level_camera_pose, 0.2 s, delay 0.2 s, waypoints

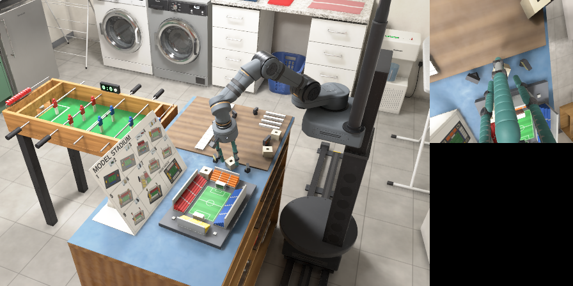R 78 1119 1395, 18 98 13, 98 -19 7, 63. Base. Camera 1173, 0 60 80, 100 -1 0
R519780599518598513598481507063 B500500500

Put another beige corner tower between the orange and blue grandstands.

R519784599517598512598482506063
